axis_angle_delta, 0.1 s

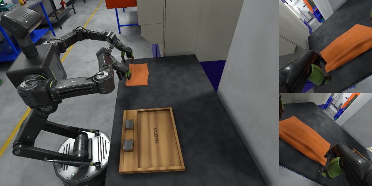R 473 53 49, 0 0 -100, 97 -24 0, 24, tips 15 20 124, 15 74 125, 6 44 75, -10 40 66, -22 39 60. L 535 272 48, 1 0 -100, -97 25 -1, 24, tips 15 -20 125, 15 -74 126, 6 -44 74, -10 -40 66, -22 -39 60. Base. Camera 421 -880 709, 11 75 -65, 97 -22 -8

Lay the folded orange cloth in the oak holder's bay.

right position: 1.1 -0.6 -1.6; gripper: 1.8; thumb: 0.0 0.3 0.0; index: 0.0 -0.2 0.0; middle: 0.0 0.0 -0.2; ring: 0.0 0.0 -0.1; little: 0.1 0.0 0.0
left position: 1.3 -0.2 -1.5; gripper: 2.4; thumb: 0.0 -0.1 0.0; index: 0.0 0.1 0.0; middle: 0.0 0.0 0.0; ring: 0.0 0.0 0.0; little: 0.0 0.0 0.0
base: 0.0 0.0 0.0
